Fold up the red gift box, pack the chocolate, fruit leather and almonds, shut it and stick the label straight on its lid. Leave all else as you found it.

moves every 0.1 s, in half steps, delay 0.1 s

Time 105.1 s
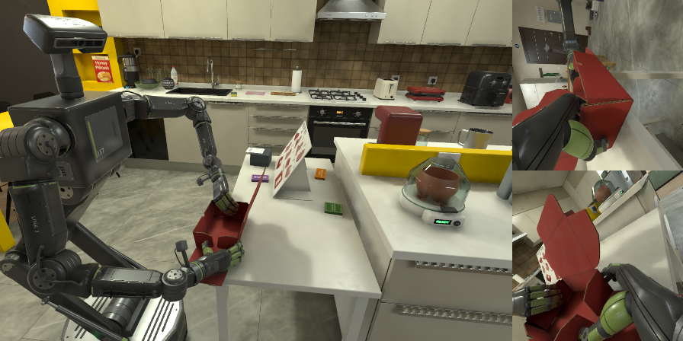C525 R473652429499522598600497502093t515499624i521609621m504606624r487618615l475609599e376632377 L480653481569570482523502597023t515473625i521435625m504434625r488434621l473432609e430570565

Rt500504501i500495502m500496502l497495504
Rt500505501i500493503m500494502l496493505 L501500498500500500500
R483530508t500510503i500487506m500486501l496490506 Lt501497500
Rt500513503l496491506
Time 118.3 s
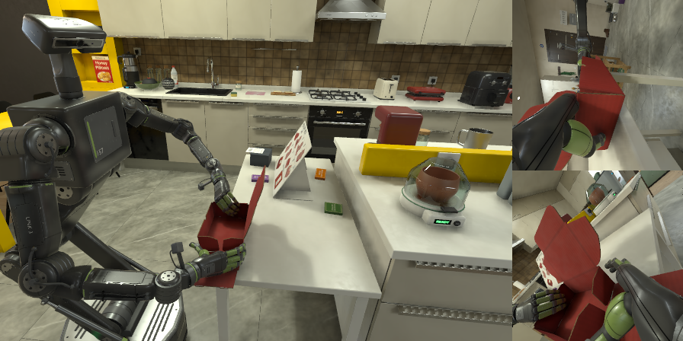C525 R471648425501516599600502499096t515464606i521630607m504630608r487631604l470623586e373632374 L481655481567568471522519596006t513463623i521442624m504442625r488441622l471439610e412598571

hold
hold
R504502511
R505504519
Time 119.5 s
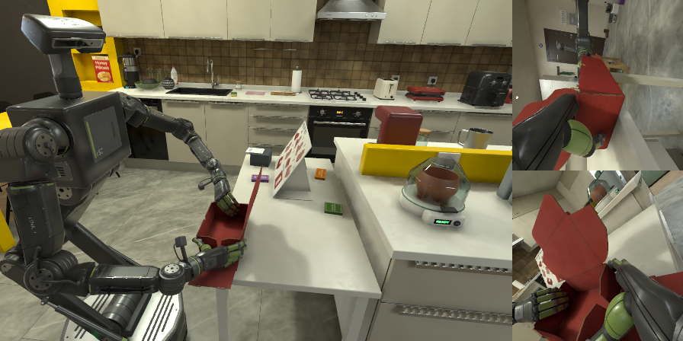C525 R472650432501516599600502498096t515464607i521629608m504627610r487625610l472619591e374633377 L481655481566569471522519596006t512463623i521442624m504442625r487440622l472437610e412597570

Rt501507505l499503497
Rl499503497
Ri501498501r501500500
Rt501508505
Rr500500501
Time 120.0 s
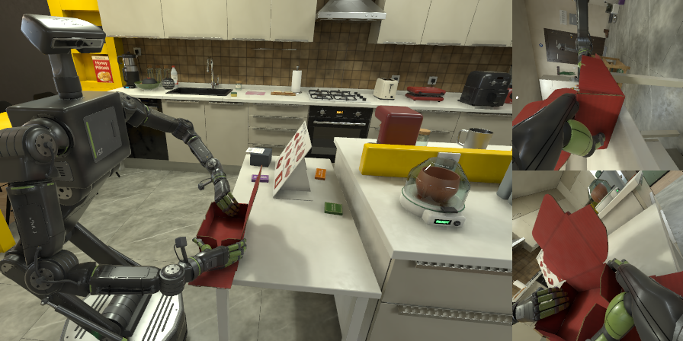C525 R472650432501516599600502499096t515465607i521629608m504627610r488625609l471620589e374633378 L481655481566569471522519596006t512463623i521442624m504442625r487440622l472437610e412597570

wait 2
Rr499497501
hold
R504504511r500498501
Rr500499500
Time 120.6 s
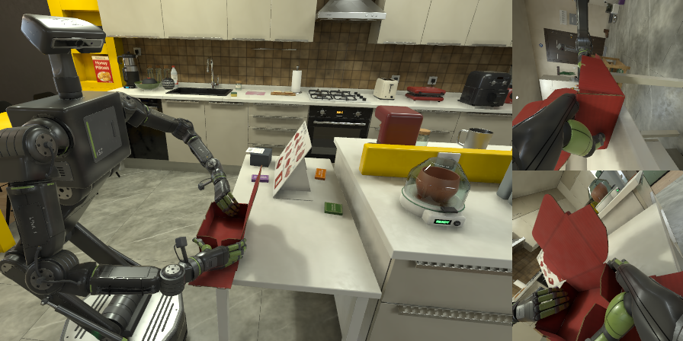C525 R472650432500516599600502499096t515465607i521629607m504627610r487625609l471621589e374633378 L481655481566569471522519596006t512463623i521442624m504442625r487440622l472437610e412597570

R507504509
hold
Rr500501500
Ri500499501
hold
Rr500498501
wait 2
Ri501499501r500499500 L496538498
L496540498
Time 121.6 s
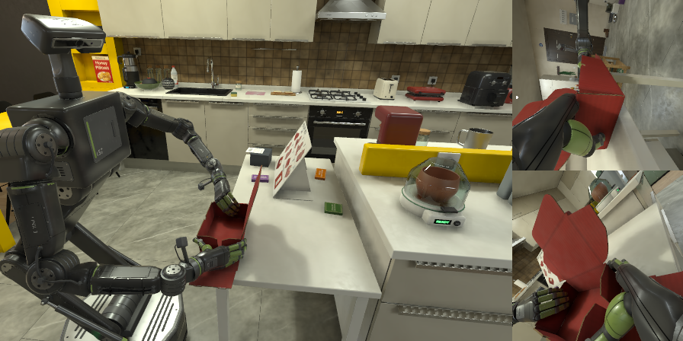C525 R472650432500516599600502500096t515465607i521629607m504627610r487625609l471621589e375633378 L481655481566569471522519596006t512463623i521442624m504442625r487440622l472437610e412597570

L496542498
Rr501500500 L496544498
hold
hold
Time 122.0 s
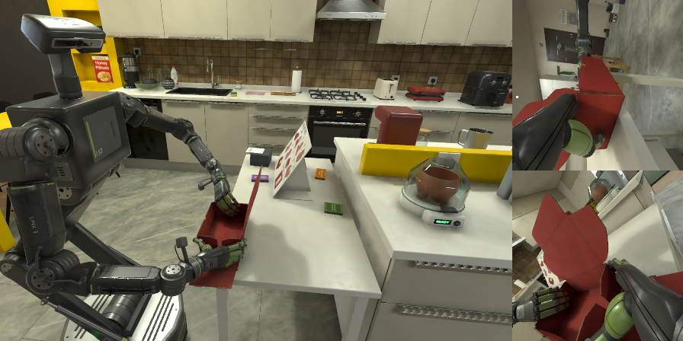C525 R472650432500516599600502500096t515465607i521629607m504627610r487625609l471621589e375633378 L481655481566569471522519596006t512463623i521442624m504442625r487440622l472437610e412598570

R504502502500500500500
Rr499500500
Rr500499501
Rt501505504
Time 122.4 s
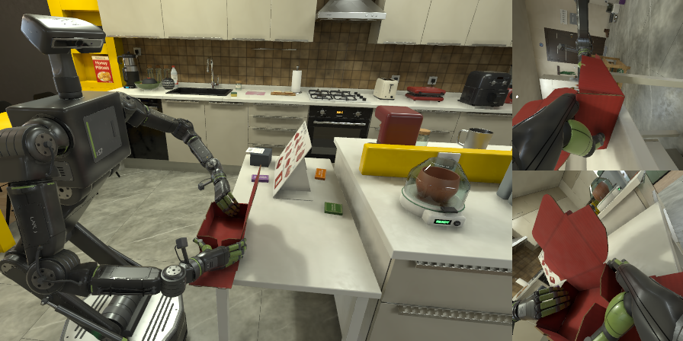C525 R472649432499516599600502501096t515467608i521629607m504627610r487626609l471621588e375633378 L481655481566569471522519596006t512462623i521442624m504442625r487440622l472437610e412597570

R504502500500500500500r500498501
hold
Rr500498501
Rt500506504i500497502m500498502l499500500
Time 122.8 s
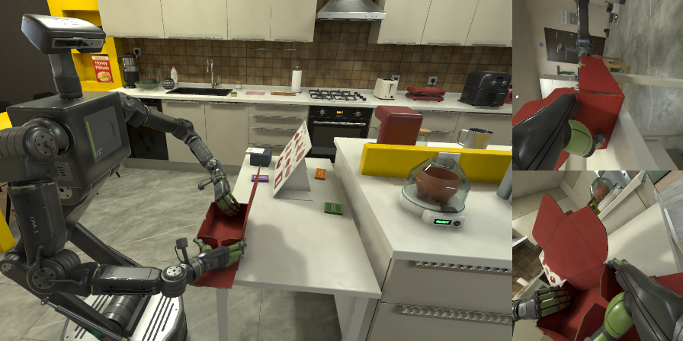C525 R472650432498516599600502502096t515467609i521629607m504627610r487626609l471621588e375633378 L481655481566569471522519596006t512462623i521442624m504442625r487440622l472437610e413597570

R504502500500500500500
Ri500498502
Ri501499501
Rr500498501l500500501
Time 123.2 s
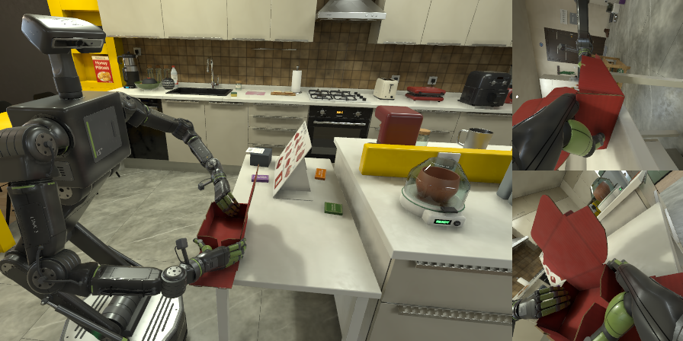C525 R472650432498516599600501502096t516468610i521628608m504626612r487625609l471621589e375633378 L481655481566569471522519596006t512462623i521442624m504442625r487440622l472437610e413597570

Rt499505503
R504502506499504502500t500502501m500499500r500499501 L496536498t505484494i500504498m500505498
R505504513500508504500t500499499i500501499m500501499r500501500l500501499 L498528499i500505498
R505504513t500498498i500502499m500503498r500503497 L498514499t505484494
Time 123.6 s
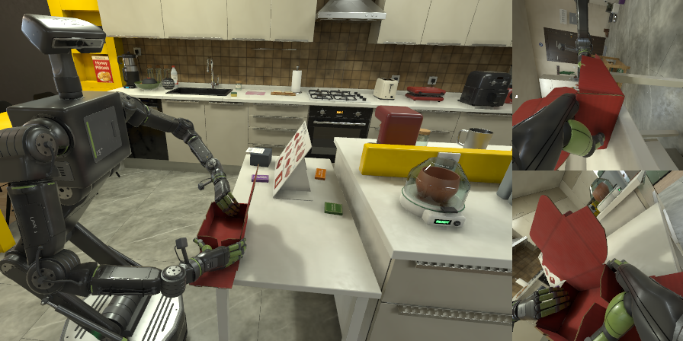C525 R472650432499516599600502500096t515466609i521628608m504626612r487625609l471619590e375633378 L481655481566569471522519596005t512462623i521442624m504442625r487440622l472437610e413597570

Rm500503498 L500500500t505485495i500504499m501504498
R500502511r500502498 L503490499500502491500t502493498i500502499m500502499r500501500l500501500
L501486498t499500500i500499500m500499500r500499500l500499500
Rt502501501l499502498 L497486497t498502500i500497500m500497500r500497500l500497500
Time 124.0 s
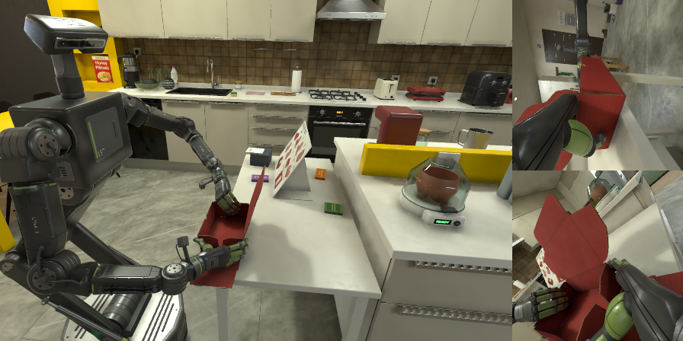C525 R473650433501516599600503499096t514464606i521631607m504629609r487628607l471620590e374633378 L482654482567568471523517596007t514464624i521442624m504442625r487440622l472437610e413595571

Rt502502502i499498501 L495492498500500496500t498503499i500495500m500495500r500495500l500495500
Rl499503497 Li500497500r500495500l500495500
Rt502502501i500497501l499503496 Li500501500r500497500
Rl498503496 Li500502500m500499500
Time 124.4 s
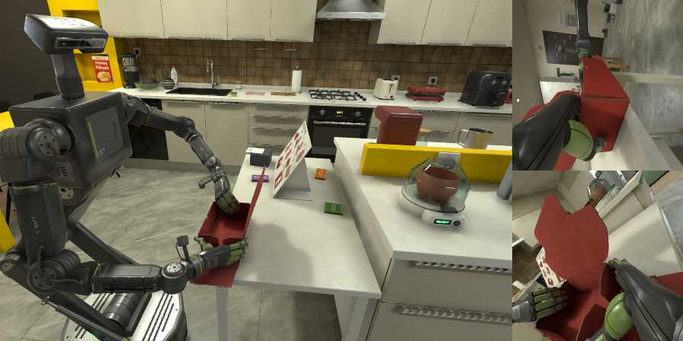C525 R473650433501516599600503499096t515465607i521631606m504629609r487628607l471621588e374633378 L481653481568567471524517596016t512469623i521438624m504437625r487435622l473432610e413595572

Rt501501500m500497502r500498502l499502497 Li500501500
Rt500503503i500498502m500499501r500496504l500500501 L498498499
Rt500504503i500497502m500499500
Rt500504503 Lt500498499
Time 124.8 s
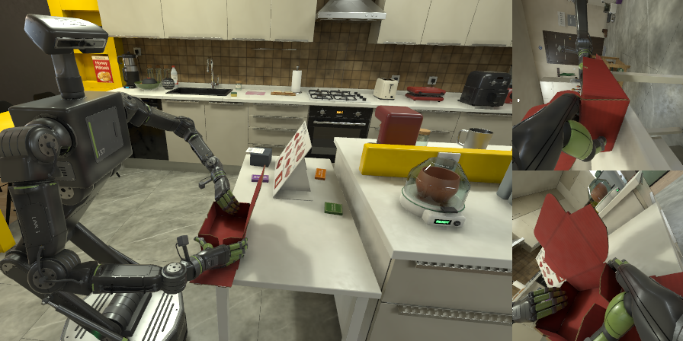C525 R473650433501516599600502499096t515465607i521630607m504628610r487626609l471620589e374633378 L481653481568567471524517596016t512469623i521440624m504436625r487435622l473431610e413595572

Rm500499500r500497501 Lt500497499
hold
R497502503
Rr500499500 Lt500497500
Lt500496500
Rt501503502
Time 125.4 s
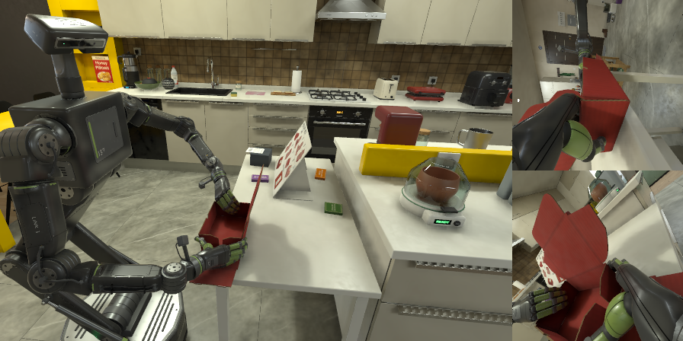C525 R473650434501516599600502499096t515466608i521628607m504627610r487625609l471620589e374633378 L481653481568567471524517596016t511469623i521440624m504436625r487435622l473431610e413595572

Lt501496499
Lt501496499
Rt501502502r501499500
Lt504499500i500497502m500502500r500503500l500503500
L498498499t504501501i500500502m500505500r500506500l500506500
Ri500499502l499500500 L500498500498502499500t503501501i500502501r500506500
Rm500499501 L501498503497502501500t502501500i500506500m500505500r500506500l500506500
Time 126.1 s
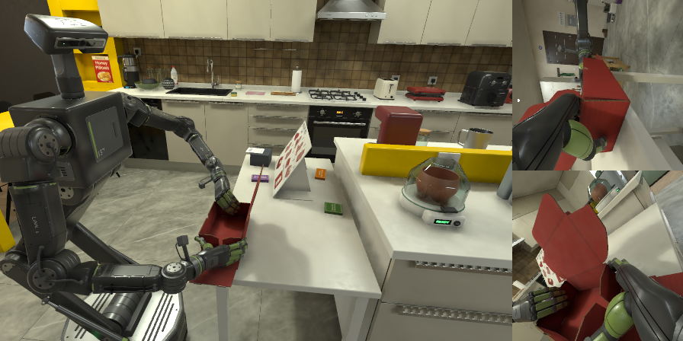C525 R473650434501516599600502499096t515467609i521628607m504627610r488625608l471620589e374633378 L482653481568567470524518595016t514470624i521439626m504441625r487440622l473436610e412596572

Ri500498502r500500501 L505500504496502500500t501500500i500506500m500505500r500506500l500506500
L505498504496502500500i500506500m500505500r500506499l500506500
R497502501i500497502r500499501 L503498503496502500500i500506500m500505500r500506499l500506500
Rt501502502m500499501l499500500 L505498504496502498500t500497499i500502499m500501499r501502499l500505500
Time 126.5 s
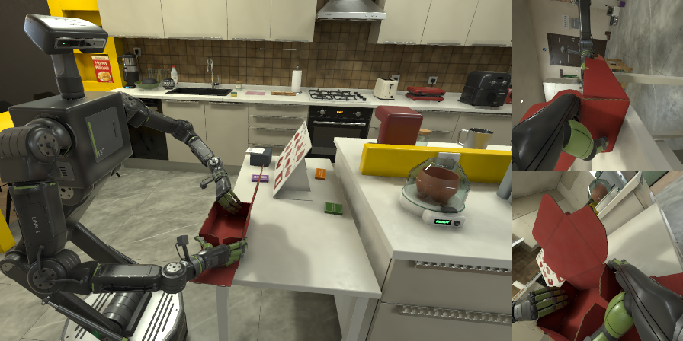C525 R473650434501516599600502498096t515467609i521628608m504627611r488626609l471619590e374633378 L482653482567566468526520595010t515471625i521445626m504446625r487445622l473443610e410599571

Rm500498501 L505498504496502498500t501492498i499503498m500501499r501502499l500505499
Rt499503502i500497502l500499501 L505500504497502501500t501488497i499504498m500501499r501503499l501502499
L503500503497502501500r500503499l502503499
Rt499503502i500497502m500499501 L501506503m501502499
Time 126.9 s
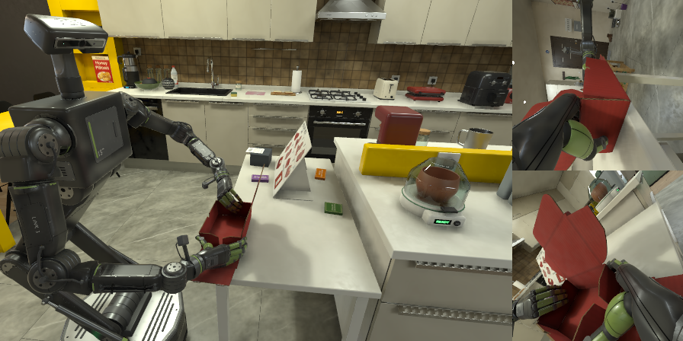C525 R473650434501516599600502499096t515469611i521627609m504626612r488625609l472618591e374633379 L483653483567566465528522594007t515469624i520448625m504446625r487445622l471445610e409601570

L500514500502500501500l502503499
L500520500504500500500
L500524500504500500500r501504499
Ri500497502m500498501 L500530500505498502500t503491498l504504498
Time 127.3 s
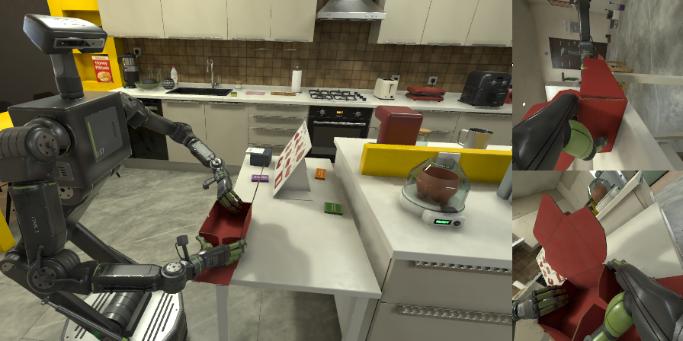C525 R473650434501516599600503499096t515471612i521627609m504626612r488625609l472618591e374633378 L483654483568565465529520594006t513468624i520448625m505447625r487446622l470444610e409602570

L500534500505498504500t504491498l506504498
Rl500500501 L500536500505500502500t504490498r500503499l503503499
L500538500l502502499
Rt500501501 L498538499
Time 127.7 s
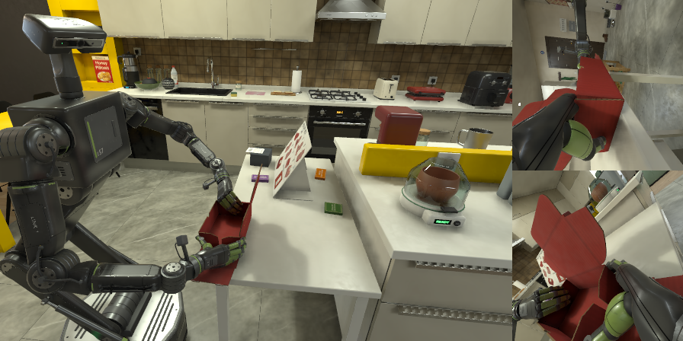C525 R472649434501516599600502499096t515471612i521625610m504625612r488625609l472618591e374633379 L484655483567567467528518594006t511468624i520448625m505447625r487446622l471443610e410601569

Rt500502501
Rt500501501
L500534500
Rt500499500 L500534500502500496500
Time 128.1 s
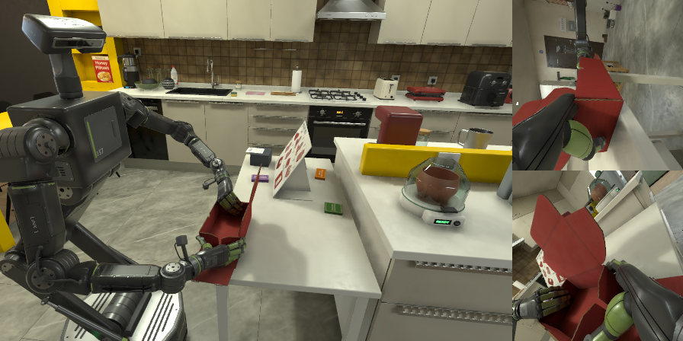C525 R472650434501516599600503498096t515473614i521625611m504625613r488625609l472617593e374633378 L484656483566568468528518594006t511468624i520448625m505447625r487446623l471443610e411600569

Rt500499499 Lt505488497i500505498m500502499r501504498
Rt500497498i500501500m500501500r500501499l499502498 Lt506478492i500510495m500505497r501505498
Rt500495495i500503498m500503497r500504497l499503497 L498534499t508467486i499516492m500508496r501506497
Rt500493494i500504497m500505496r500506495l498506493 Lt508467485m500508496
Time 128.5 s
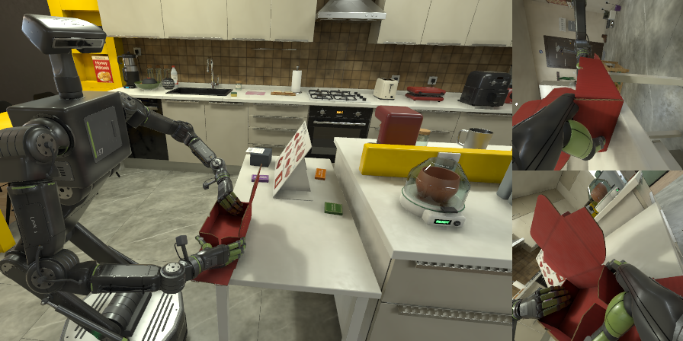C525 R472650434501516599600503498096t515469611i521626610m504626612r488626608l472617592e374633378 L484656483566568468528518594004t511467623i522449624m504447624r487446622l471443610e412600569

Ri500503497 Lt508467485i498516492m500509496
Rm500503498l498506493
Rl498506493
Rl498506493
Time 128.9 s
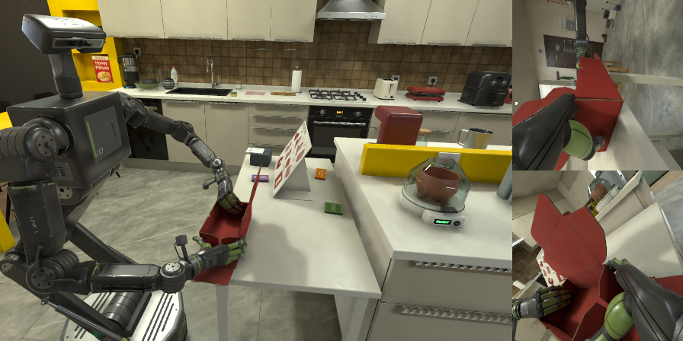C525 R472650434501516599600503499096t515464607i521629607m504630608r488631604l471621588e374633379 L484656483566568468527518595004t510466623i519449624m503447625r487446622l471442610e412600569

R506502496500502500500l498505494
R501500487497512501500l498504494
R495496476493520501500l498504494
R491488466482516501500 L498534499
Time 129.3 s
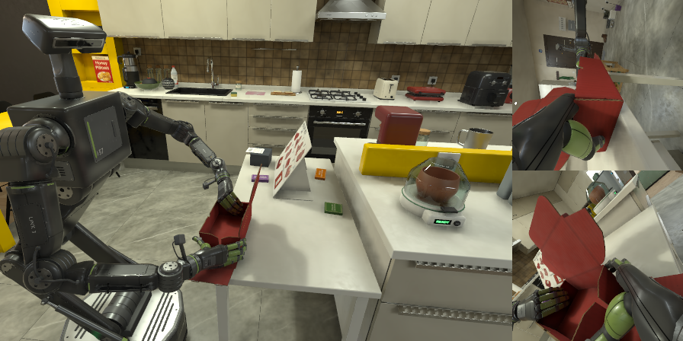C525 R472649433506517598600503493096t515464607i521629607m504631608r488631604l469626583e372633378 L484656483566569468527518595004t510466623i519449624m503447625r487446622l471442610e412600569

R489482460473508501500l499502497
R487480459469502502500l500499501
R486482461467502501500l501498503
R480486465467504496500
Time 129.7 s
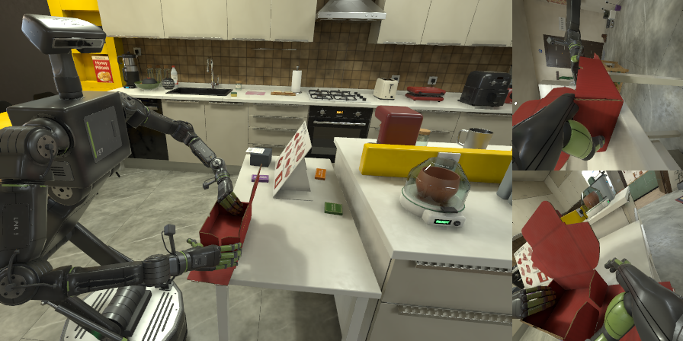C525 R468647424512537592599501487096t515464606i521629607m504631608r488631604l469625583e366628366 L484656483566569468527518595004t510466623i519449624m503447625r487446622l471442610e412600569

R472490470467506495500
R466492472468506493500
R468494473468506493500
R473496477472504494500
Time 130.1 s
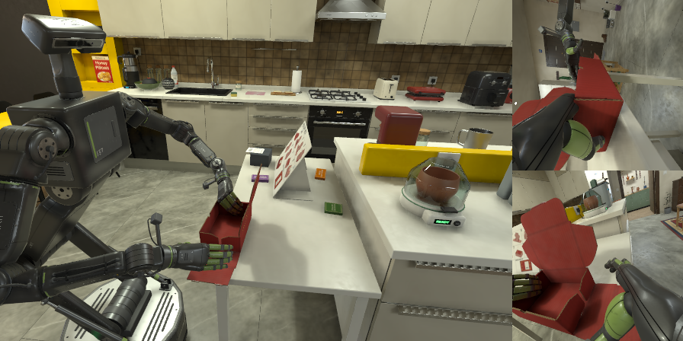C525 R462645417518557580598492483096t515464606i521629607m504631608r488631604l469625583e359622357 L484656483566569468527518595004t510466623i519449624m503447625r487446622l471442610e412600569

R479496482480504496500
R490498489488502497500
hold
hold
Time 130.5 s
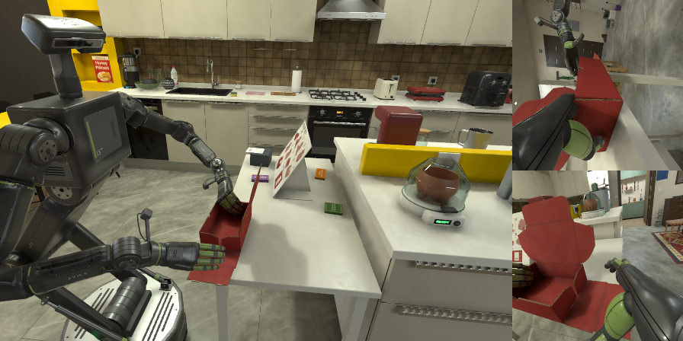C525 R457645413523566571597486482096t515464606i521629607m504631608r488631604l469625583e352621356 L484656483566569468527518595004t510466623i519449624m503447625r487446622l471442610e412600569

hold
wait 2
R507502503
R509504504
hold
